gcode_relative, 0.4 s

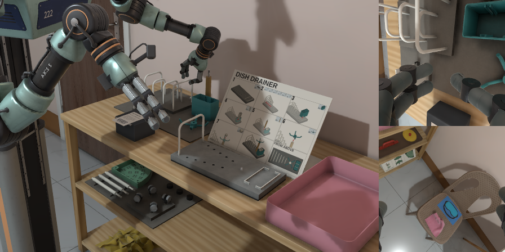R 505 -285 1232, 65 -10 -75, 41 -79 45, 126, tips 0 -75 146, 12 74 147, -12 74 147. L 246 656 975, -47 30 -83, 76 -34 -55, 20, tips 0 19 145, 12 -19 147, -12 -18 146. Base. Camera 829 -1022 1606, -29 85 -43, 94 33 1

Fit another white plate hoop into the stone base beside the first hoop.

T1 G91 G1 X0.8 Y-1.6 Z-0.7
T2 G91 G1 X-10.9 Y42.3 Z1.8 A-2.5 B-1.1 C0.5 S20.1
